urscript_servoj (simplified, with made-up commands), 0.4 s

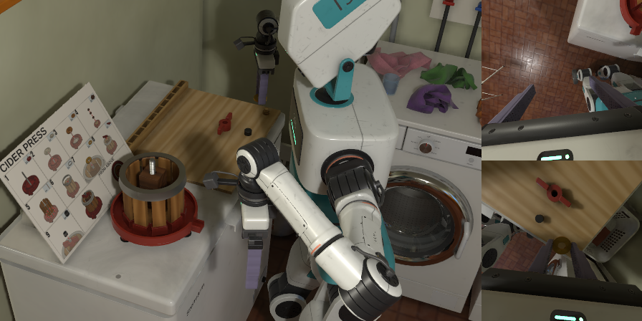R joints 98 128 -90 130 -90 98 -1, 177 -506 109, 0 -1 -100, 7 -100 1, 42. L joints 153 82 -117 130 -60 111 -128, 270 340 259, 0 0 -100, 0 -100 0, 128. Torso joints 375. Base. Camera 377 1271 1243, -6 -78 -62, -100 5 5
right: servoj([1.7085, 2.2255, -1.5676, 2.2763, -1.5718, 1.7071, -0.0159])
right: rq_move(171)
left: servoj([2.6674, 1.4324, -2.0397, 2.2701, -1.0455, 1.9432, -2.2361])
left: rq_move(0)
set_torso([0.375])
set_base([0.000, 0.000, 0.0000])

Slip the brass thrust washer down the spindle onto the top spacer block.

right: servoj([1.7263, 1.9469, -1.4822, 2.3863, -1.4415, 1.7701, 0.1618])
right: rq_move(190)
left: servoj([2.6686, 1.4307, -2.0387, 2.2672, -1.0434, 1.9445, -2.2367])
set_torso([0.374])
set_base([0.000, 0.000, 0.0002])
